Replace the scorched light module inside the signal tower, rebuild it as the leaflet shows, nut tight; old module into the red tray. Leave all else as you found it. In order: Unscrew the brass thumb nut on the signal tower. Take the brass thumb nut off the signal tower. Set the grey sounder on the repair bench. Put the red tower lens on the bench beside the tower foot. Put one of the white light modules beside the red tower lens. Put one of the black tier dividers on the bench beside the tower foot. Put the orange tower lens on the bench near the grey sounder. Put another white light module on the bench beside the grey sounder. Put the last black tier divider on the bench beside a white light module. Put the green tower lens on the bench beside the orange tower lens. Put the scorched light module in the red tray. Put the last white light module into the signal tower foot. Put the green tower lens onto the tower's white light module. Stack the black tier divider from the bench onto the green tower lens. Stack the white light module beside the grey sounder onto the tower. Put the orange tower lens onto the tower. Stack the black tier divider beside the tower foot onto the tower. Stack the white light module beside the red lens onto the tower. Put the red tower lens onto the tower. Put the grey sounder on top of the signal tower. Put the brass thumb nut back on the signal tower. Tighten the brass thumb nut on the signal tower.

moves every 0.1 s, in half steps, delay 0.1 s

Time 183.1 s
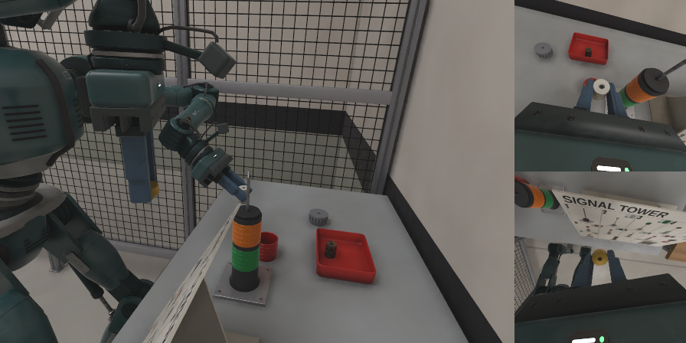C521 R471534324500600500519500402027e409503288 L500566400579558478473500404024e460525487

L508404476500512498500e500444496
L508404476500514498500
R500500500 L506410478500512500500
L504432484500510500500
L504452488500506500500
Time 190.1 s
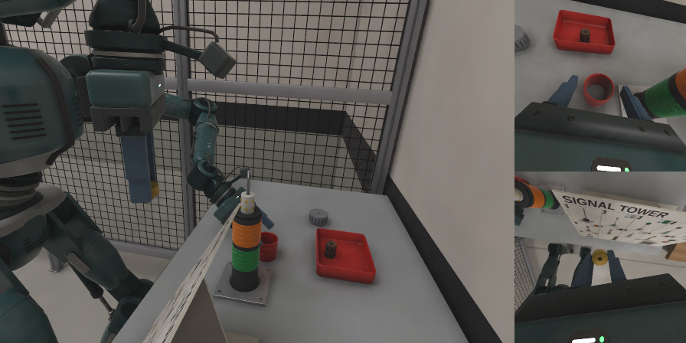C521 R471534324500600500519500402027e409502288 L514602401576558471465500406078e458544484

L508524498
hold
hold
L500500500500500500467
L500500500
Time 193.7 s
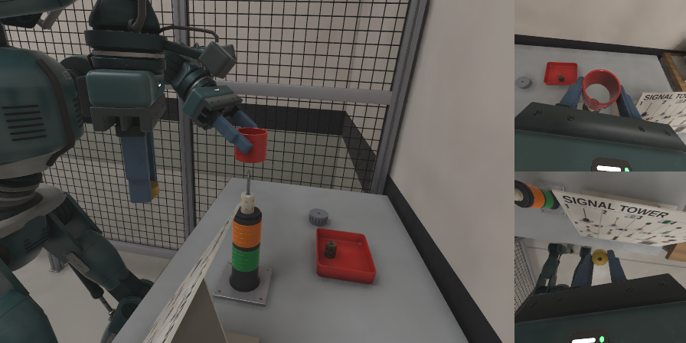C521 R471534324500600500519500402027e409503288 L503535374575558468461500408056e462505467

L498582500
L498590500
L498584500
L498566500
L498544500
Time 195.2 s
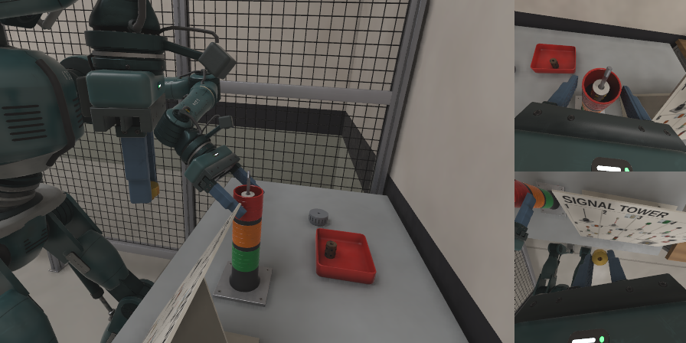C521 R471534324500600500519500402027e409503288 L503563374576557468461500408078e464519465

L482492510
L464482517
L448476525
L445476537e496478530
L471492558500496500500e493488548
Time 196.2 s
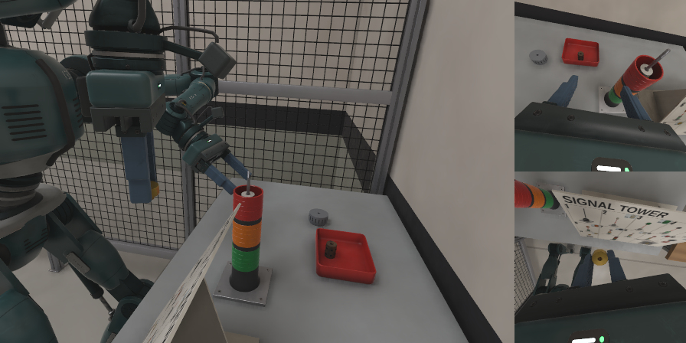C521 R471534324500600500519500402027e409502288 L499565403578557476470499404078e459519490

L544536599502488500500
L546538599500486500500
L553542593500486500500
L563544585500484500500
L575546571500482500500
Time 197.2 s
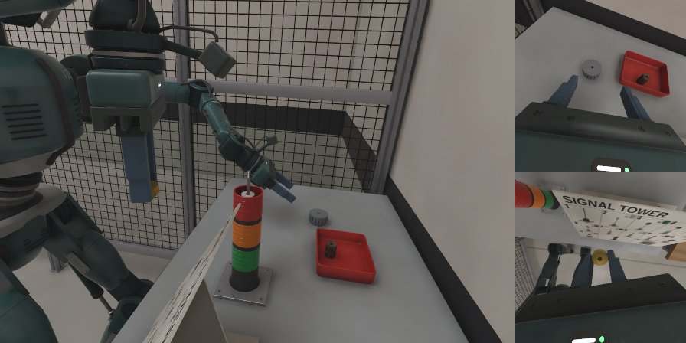C521 R471534324500600500519500402027e409503288 L537589440582558499500500400078e454530499

L574538517500486500500
L550526511500490498500
L524512504
L508502500
L502498498500500500500
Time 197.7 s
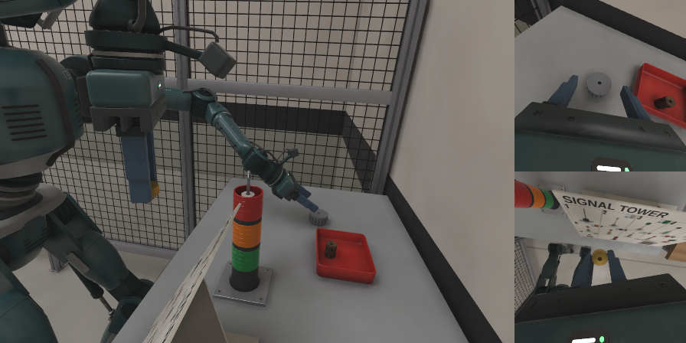C521 R471534324500600500519500402027e409502288 L549595444582557505507500400078e457534492

hold
hold
hold
L510512500
L524526500
L532542499
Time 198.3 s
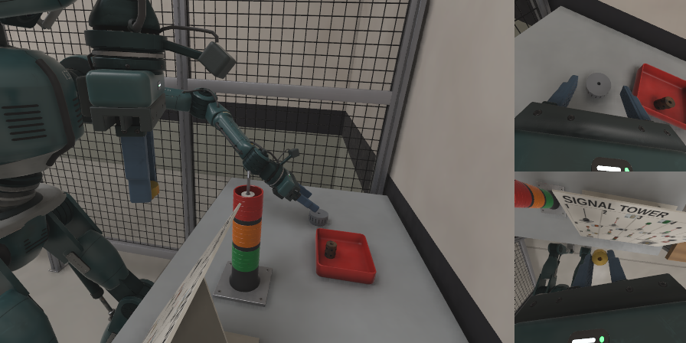C521 R471534324500600500519500402027e409503288 L551597444582557506507500400078e458536489

L532550501
L524546500
L518536500
L510522500
hold
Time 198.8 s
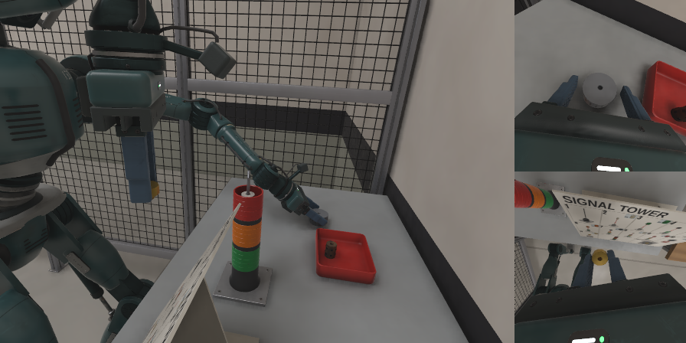C521 R471534324500600500519500402027e409503288 L558607444582557506507500400078e459542481

hold
L498498500500500500467
hold
hold
hold
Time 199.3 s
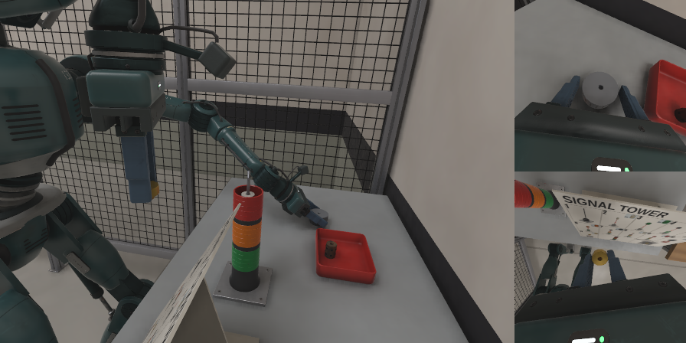C521 R471534324500600500519500402027e409503288 L557608444582557506507500400063e459542481

hold
hold
L500496500
L502480500
L502458500
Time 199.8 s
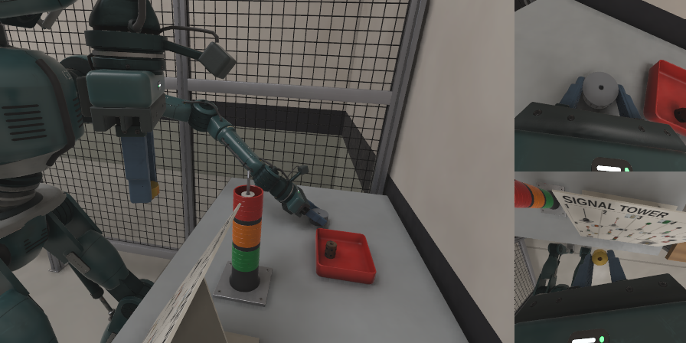C521 R471534324500600500519500402027e409503288 L558606444582557506507500400056e459542482

L500430500
L498408498
L492402490500502500500e498438528
L482404480500506500500
L467412465500512500500
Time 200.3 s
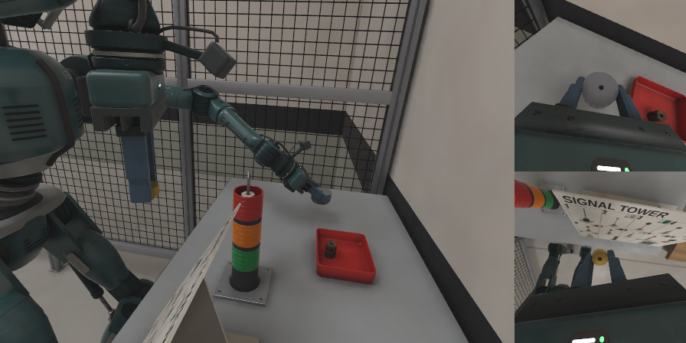C521 R471534324500600500519500402027e409502288 L555584442582557504505500400056e459528489

L453420451500516500500
L445428443500518500500
L441434439500518500500
L439436437500518502500
L439436435500520502500
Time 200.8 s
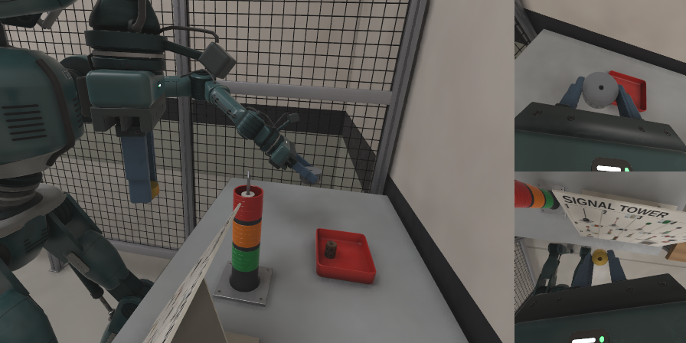C521 R471534324500600500519500402027e409503288 L541565427582557491489500401056e457518494

L439436435500520500500
L439438437500520500500
L439438437500518500500e498462492
L437438437500520500500e498460488
L439438439500520500500e498462486
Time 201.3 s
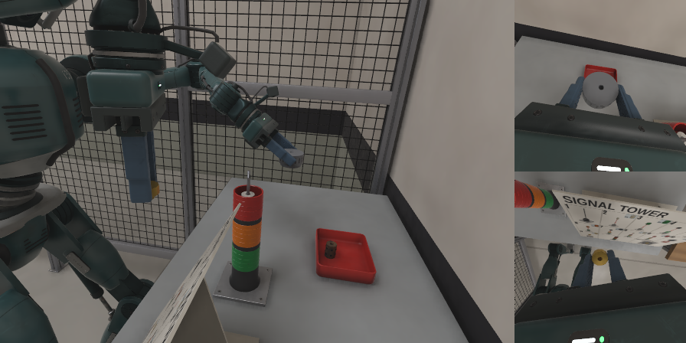C521 R471534324500600500519500402027e409502288 L524548410579557477471500404056e456509493

L443440443500518500500
L455454453500514500500
L469470468500510500500
L486484484
hold
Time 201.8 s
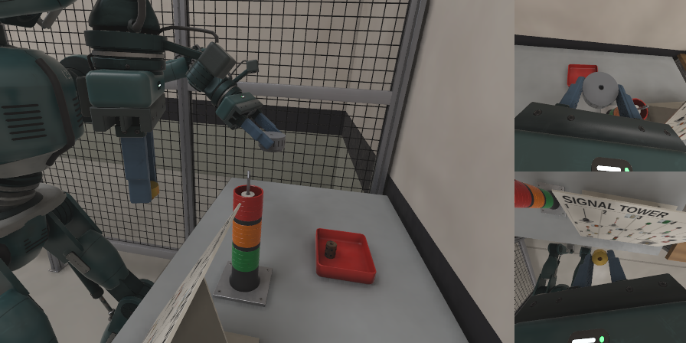C521 R471534324500600500519500402027e409502288 L513537400576557468461501408056e456503490

L500500500
hold
hold
L492500480
L483500458
L471498430
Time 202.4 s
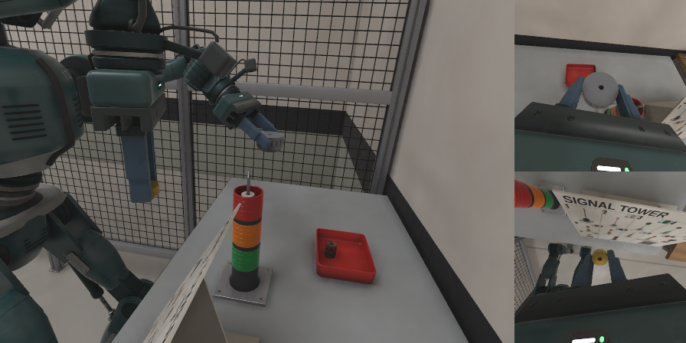C521 R471534324500600500519500402027e409502288 L511537395575557468461500408056e457502487

L463498411
L461500407
L465506417
L479514448
L490524476498502500500e504508476
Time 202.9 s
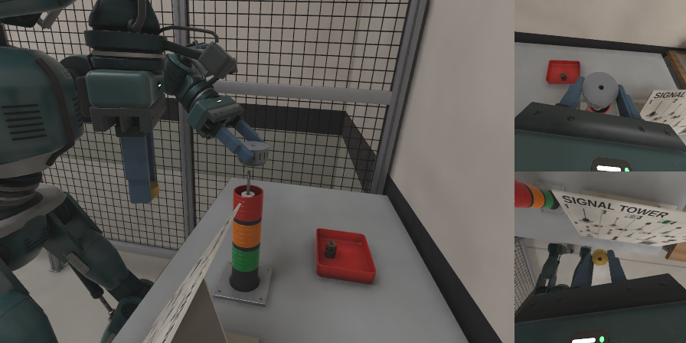C521 R471534324500600500519500402027e409502288 L503539375576557468461501408056e461501467

L498530494e502508494
L498528500
L498520500
hold
hold
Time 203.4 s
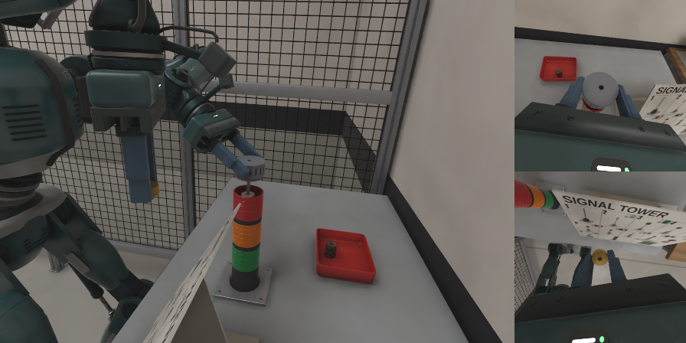C521 R471534324500600500519500402027e409503288 L502544374575557467460500408056e462503466

hold
L500514500
L500530500
L500536500
L500532500
L500528500
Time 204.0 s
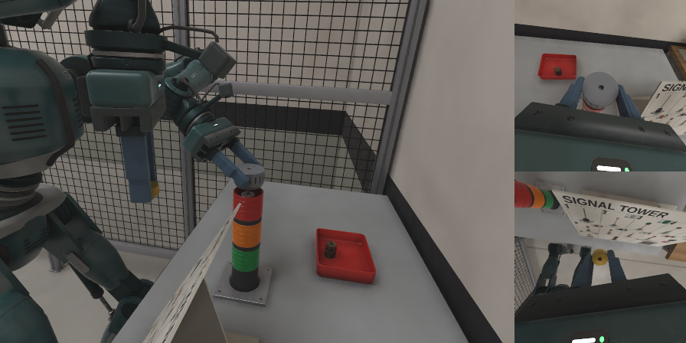C521 R471534324500600500519500402027e409503288 L503550374575557468460500408056e462507466

L500524500
hold
L500506500
hold
hold
L500506500500500502522
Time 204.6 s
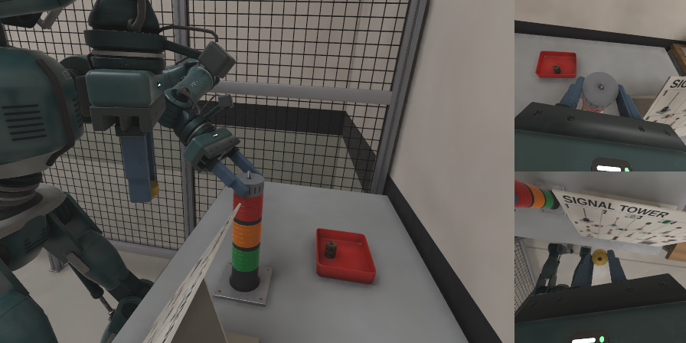C521 R471534324500600500519500402027e409503288 L503553374575557467460500408056e463508466

hold
hold
hold
hold
hold
R506500510500498500500 L492496504
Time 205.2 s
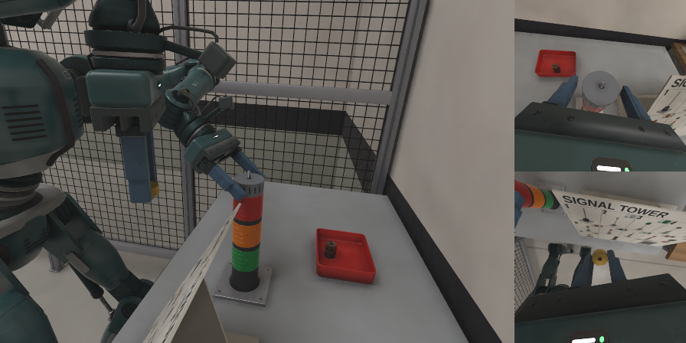C521 R471534324500600500519500402027e409503288 L503554374575558467460500408078e463508466

R516500528500496500500 L478490510
R529498554500492500500 L460482517
R543498579500488500500 L446474527500498500500
R551500593500486500500e561484567 L451474541500494500500
R554500599500486500500 L475478560500486498500
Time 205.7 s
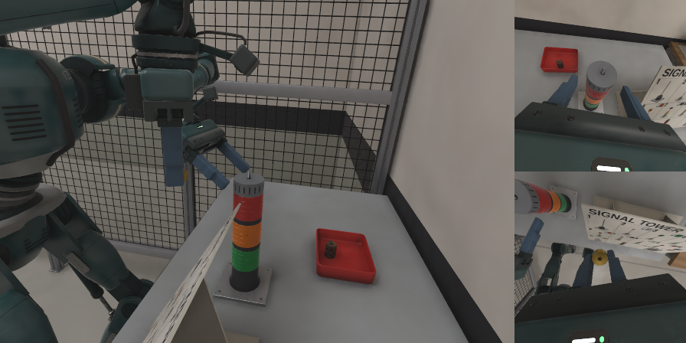C521 R479534340499600500527500404027e420500299 L492549380576557469462500408078e462505470

R554498599500486498500 L503484576500476500500
R554498599500486498500 L523490588500468500500
R555498595500486498500 L535494595502466500500
R555498595500486498500e542494605 L536494597502466500500
R549498585500488498500e530492600 L539492595500466500500
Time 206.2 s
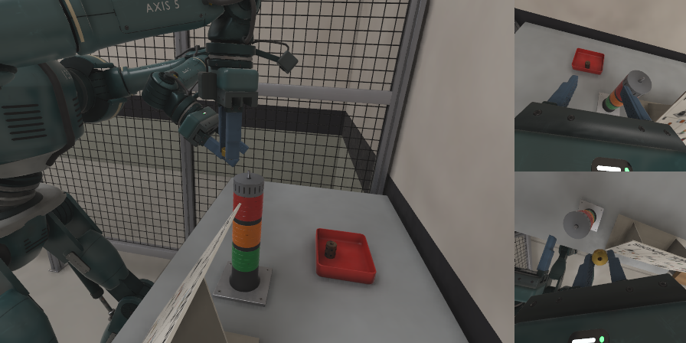C521 R494534366499600500540501408027e435499324 L498546403581557490488500401078e459503482

R535498565500490498500 L537494593500466500500
R521498536500494498500 L531496580502470500500e488498530
R510498514 L521496558502478500500e490494522
L511496532500486500500
L504498514
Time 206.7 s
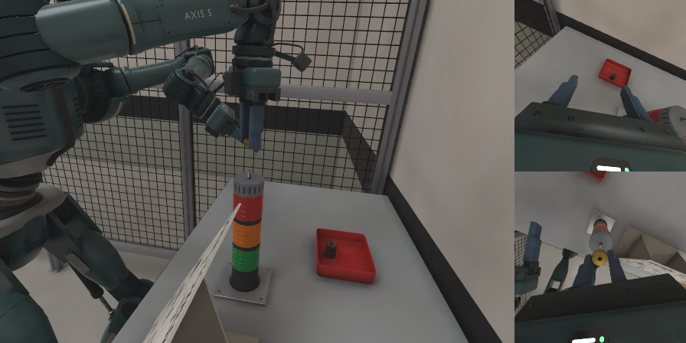C521 R499534376500600500544500410027e438498337 L505545421581557509511500401078e456503490

hold
hold
hold
R500516498
R498532498
R498544498
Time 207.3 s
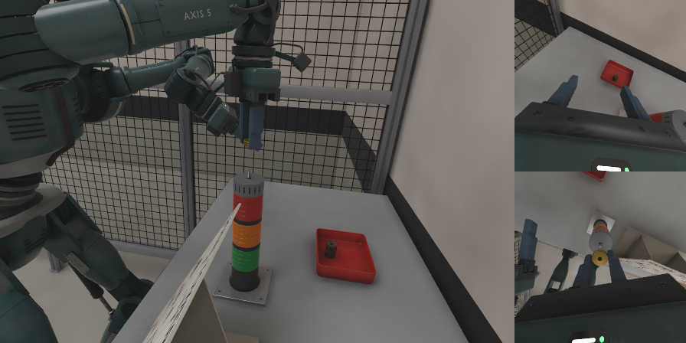C521 R499536375500600500544500410027e438500335 L505545422581557509512500401078e456503491

R498544500
R498536500
R498526500
R498522500
R500520500
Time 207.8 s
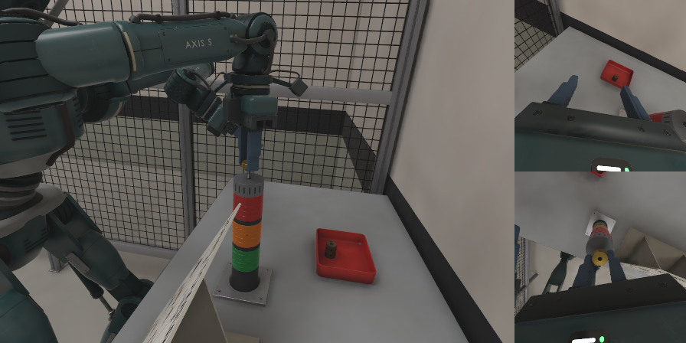C521 R498545375500600500544500410027e439505332 L505545422581557509512500401078e456503491

R500512500
hold
hold
R500502500500544500500e498492500
R500502500500588500500
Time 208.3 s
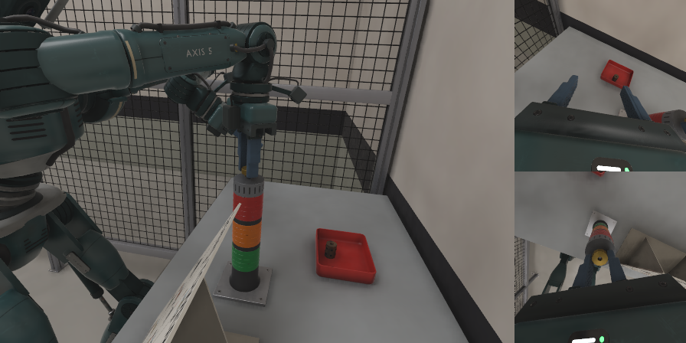C521 R498547375500600500541500409027e439505331 L505545422581557509512500401078e456503491

R500502498500606500500
R500502498500608500500e498494500
R500502498500610500500
R500502496500610502500
R500502496500608502500e496490500
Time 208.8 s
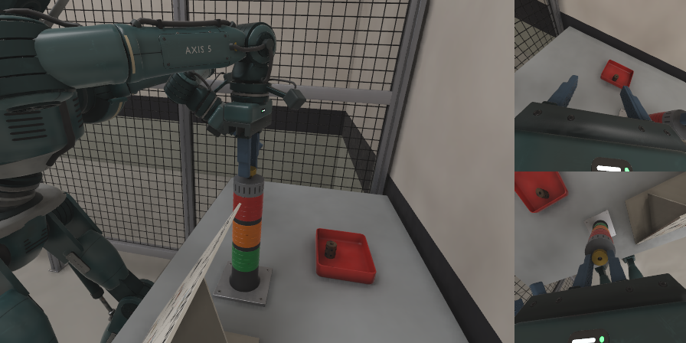C521 R499547376500600500447500415027e438504332 L505545422581557509512500401078e456503491

R500502496500608500500
R500502494500610500500
R498502494500610500500
R498502494500610500500e498492498
R498502494500610502500 L500500498
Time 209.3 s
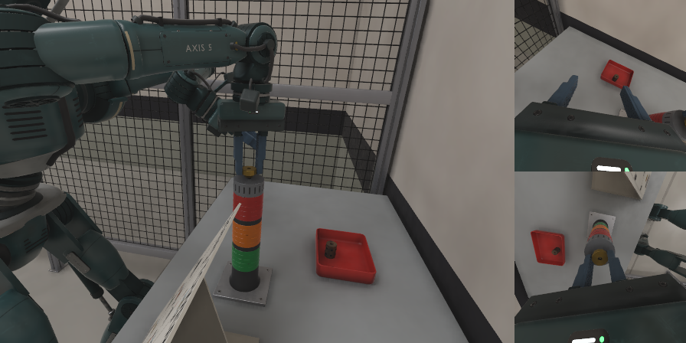C521 R499547376500600500400500497027e438502332 L505545422581557509512500401078e456503491

R498502494500610502500
R496502494498608502500e498490502
R496502494500608502500
R494502494500608502500
R494502494500608504500e498490504
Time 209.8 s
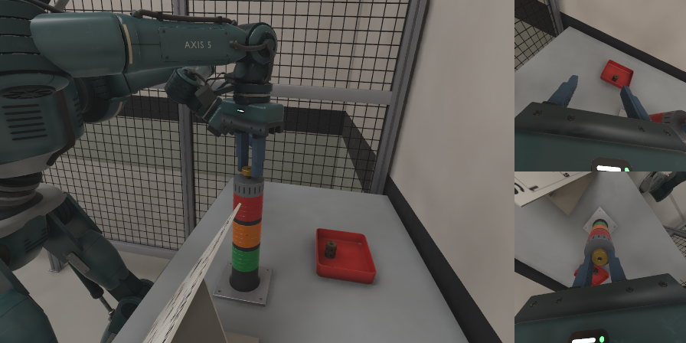C521 R499547376501600500444500583027e437500332 L505545422581557509512500401078e456503491

R494502496500608504500
R494502496500610504500
R494500496500608504500e498490504
R494500498500608502500
R494500498500608502500
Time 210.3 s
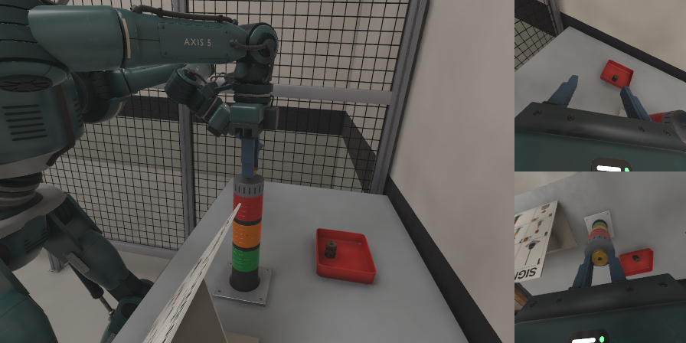C521 R499547376500600500539500592027e437497333 L505545422581557509512500401078e456503490

R496500498502606502500e498490504
R496500500502608502500
R496500500500608500500
R498500500500608500500e494486504
R498500500500608500500
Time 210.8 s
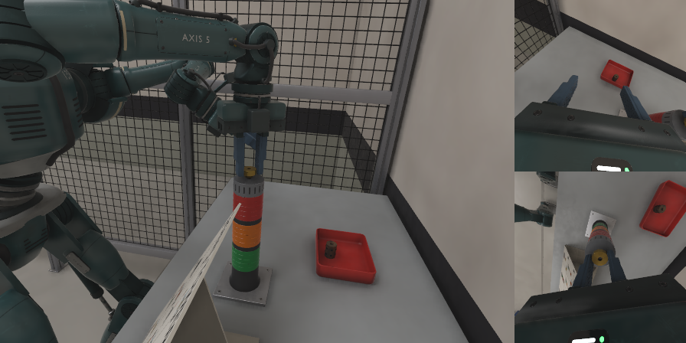C521 R499547375500600500598500518027e436494335 L505545421581557509512500401078e456503490

R498500500500608500500
R500500500502608500500e498486508
R500500500500602500500
R502500500500564500500
R502500500500524500500
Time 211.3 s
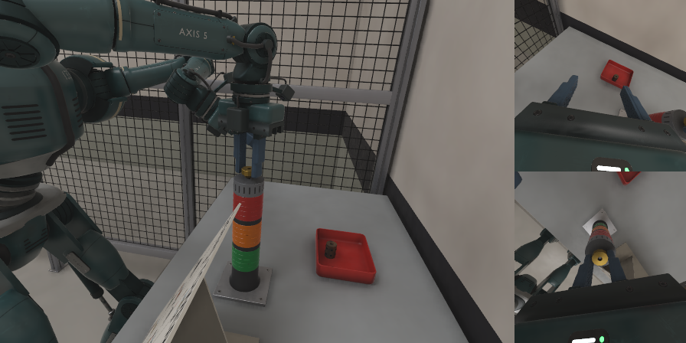C521 R499547376500600500572500431027e435491336 L505545422581557509512500401078e456503491

hold
hold
R502500498500454500510
R502500500500410500508e502510494
R502500500500390500500
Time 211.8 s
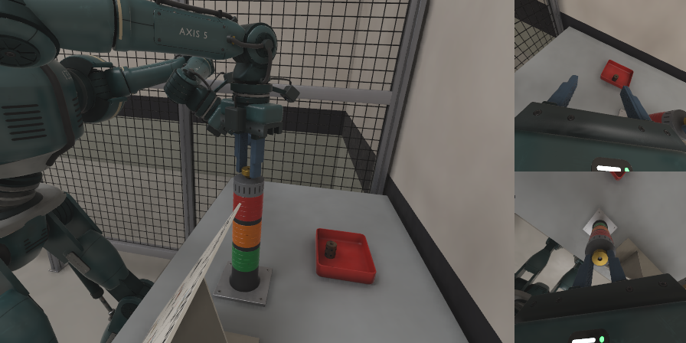C521 R499547376500600500583500444034e435493335 L505545422581557509512500401078e456503491

R500500500500390500500
R500500500500390500500e504510494
R500502500500390500500
R500500502500390500500
R500500500500390500500e502508498
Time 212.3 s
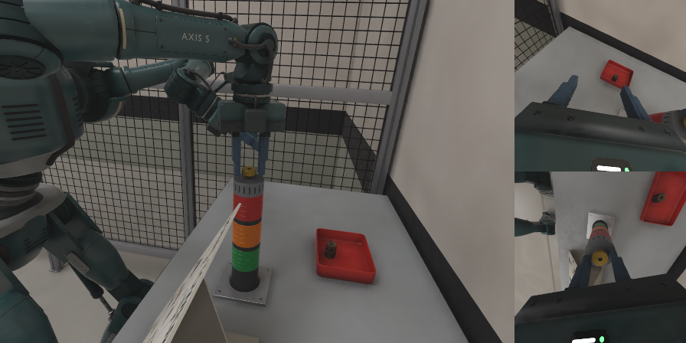C521 R499547376500600500591500541035e436496334 L505545422581557509512500401078e456503491

R500500500500390500500
R500500500500392500500
R500500500500390500500e502510496
R500500500500390500500
R500500500500390500500
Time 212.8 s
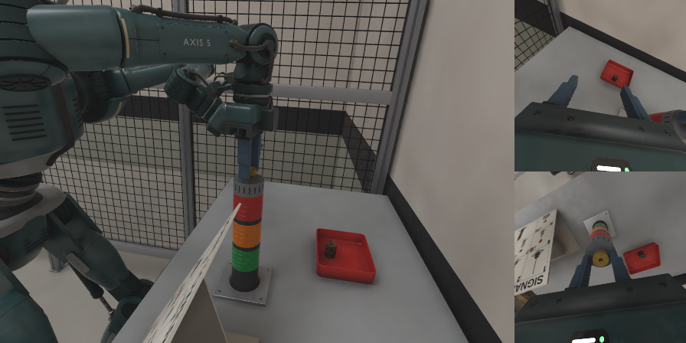C521 R499547376500600500514500599035e437498333 L505545422581557509512500401078e456503491

R500502500500390500500e502506498
R500500500500390500500
R500500500498390498500
R500500500498390498500
R500500500500390500500e500504500 L500500500
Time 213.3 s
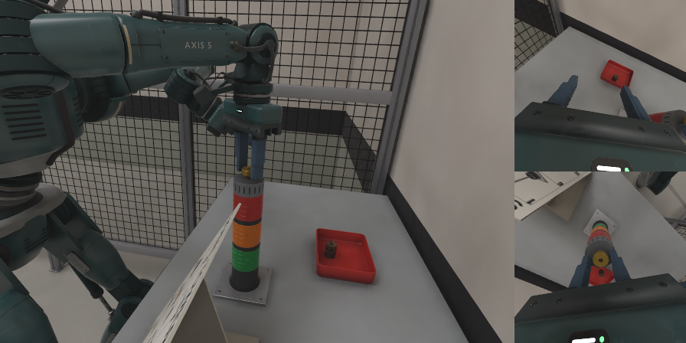C521 R499547375500600500424500564035e438501332 L505545422581557509512500401078e456503491

R500500500500390500500
R500500502500392500500
R500500502500390500500e502506500
R500500500500390500500
R500500500500390500500
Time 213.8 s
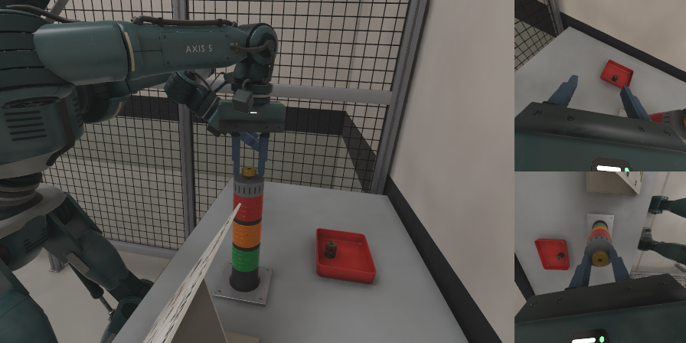C521 R499547376500600500405500470035e438503332 L505545422581557509512500401078e456503491

R500502500500390500500e500506500
R500500500500390498500
R500498500500390498500
R500500500500390500500e502504500
R500502500498390500500
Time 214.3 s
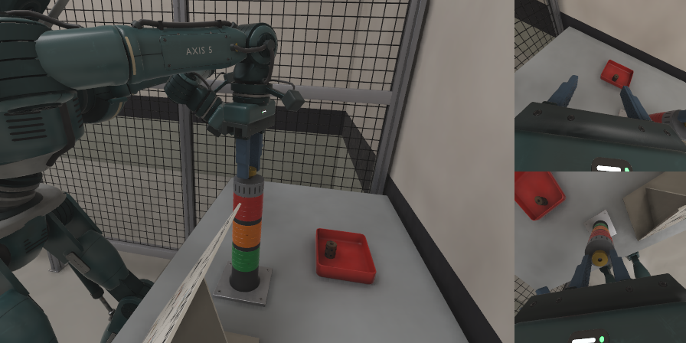C521 R499547376500600500475500403035e439504332 L505545422581557509512500401078e456503491

R500500500500390500500
R500500500500406500465
R500500500500480500500e498496500
R500500500500560500500
R500500500500600500500
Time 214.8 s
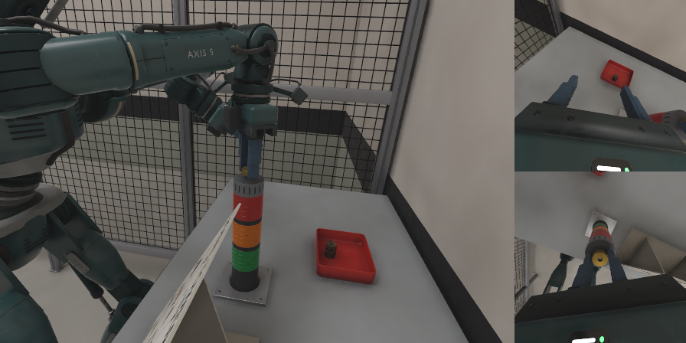C521 R499547376500600500532500405027e439505332 L505545422581557509512500401078e456503491

R500500500500608500500
R500500500500610500500e496488500
R500500498500610500500
R500500498500608500500
R500500498500610500500
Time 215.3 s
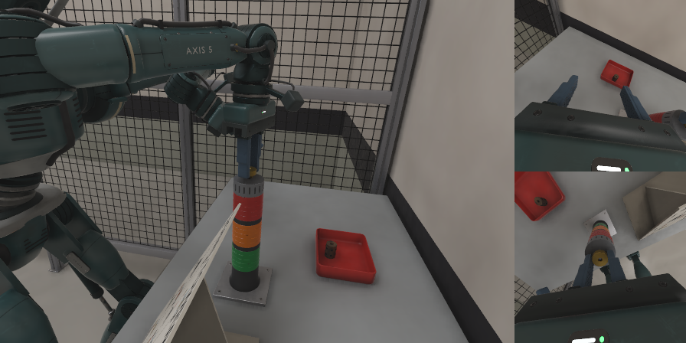C521 R499548376500600500438500421027e438503332 L505545422581557509512500401078e456503491

R500500498500610500500e500492502
R500500498500608500500
R500500498500608500500
R500500498500608500500e498490502
R500500498500608500500
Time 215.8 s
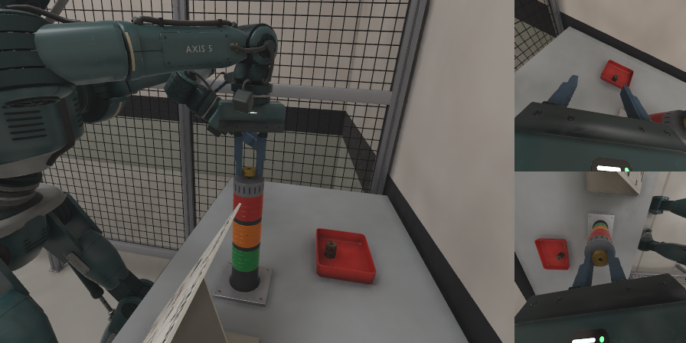C521 R499548376500600500400500509027e438502332 L505545422581557509512500401078e456503491

R498500498500610500500
R498500498500608500500e498492500
R498500498500608502500
R498500498500608502500e496488504
R498500498500610500500
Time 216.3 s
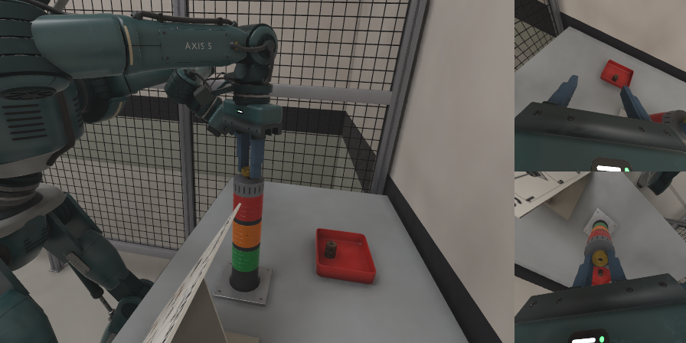C521 R499548376500600500454500589027e437499333 L505545422581557509512500401078e456503491

R498500498500608500500
R498500498502608500500e496488500
R498500498502610500500
R498500498500608502500
R498500498502608502500
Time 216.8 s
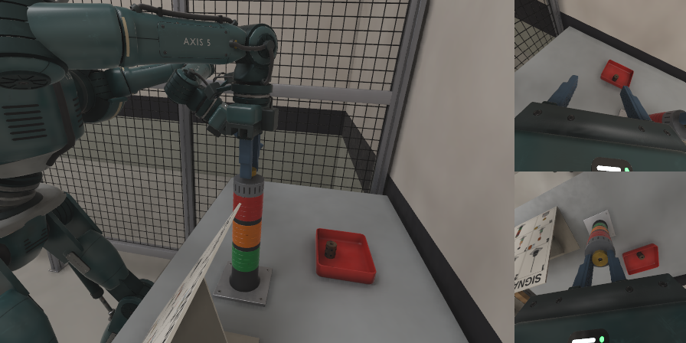C521 R499548376500600499550500587027e437497334 L505545422581557509512500401078e456503491

R498500498500608500500e496488502
R498500498500610500500
R498500498500608500500
R498500498500608500500e496486506
R500500498500610500500
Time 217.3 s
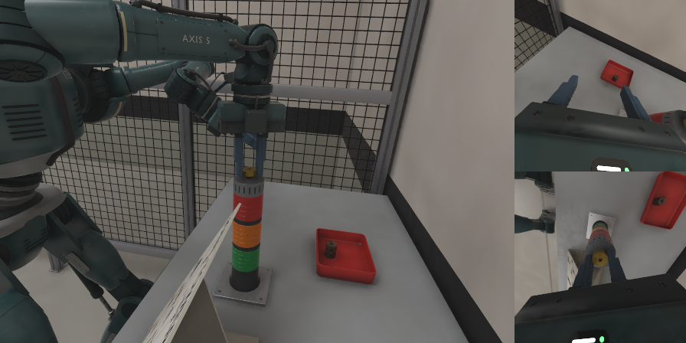C521 R499548376500600500600500506027e436494335 L505545422581557509512500401078e456503491

R500500498500610500500
R500500498500602500500e496486506
R500500498500564500500
hold
hold
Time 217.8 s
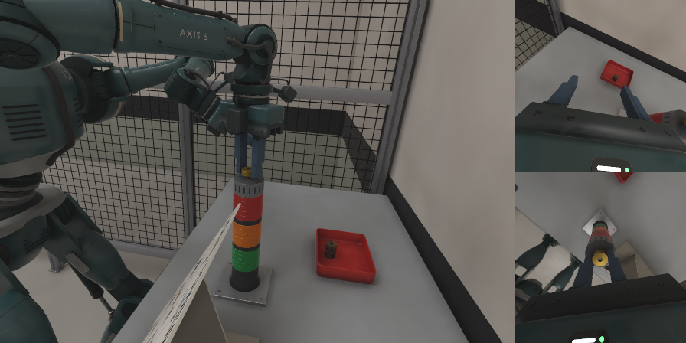C521 R499548376500600500575500433027e435492336 L505545422581557509512500401078e456503491

hold
R500500498500456500510
R500500498500412500508
R500500498500392500500e504510496
R500500500500390500500
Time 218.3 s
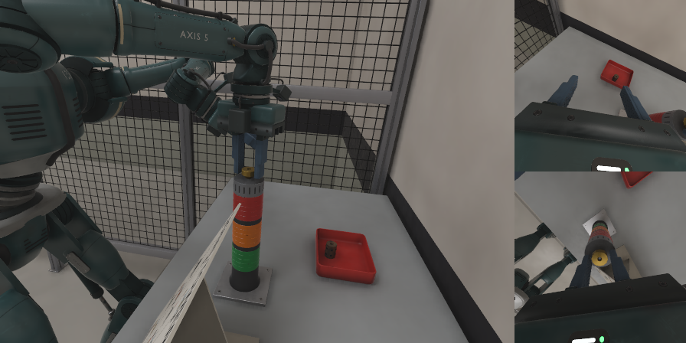C521 R499548375500600500595500468035e435494334 L505545422581557509512500401078e456503491

R500500502500390500500
R500500502500392500500e504510498
R500500500500392500500
R500500500498392500500
R500502500500392500500e502508496
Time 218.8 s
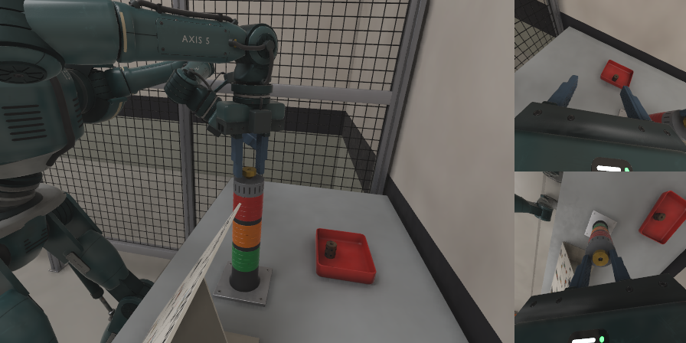C521 R499548376500600500578500563035e437497334 L505545422581557509512500401078e456503491

R500500500500392500500
R500498500500392500500
R500500500500392500500e502508498
R500502500500392500500
R500500500500390500500
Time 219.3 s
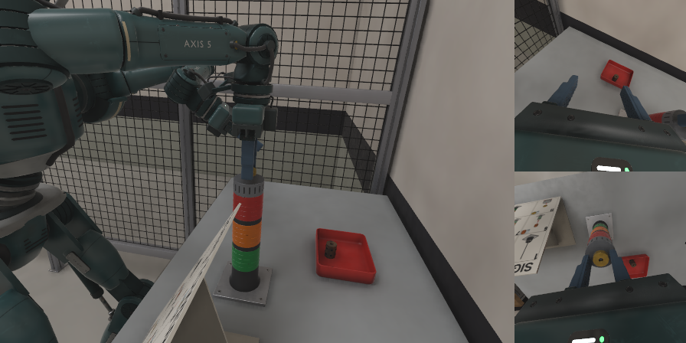C521 R499548375500600500489500599035e437499333 L505545422581557509512500401078e456503491

R500500502500392500500e500508498
R500500500500392500500
R500500500500392498500
R500500500500390498500e504506498
R500500500500390500500
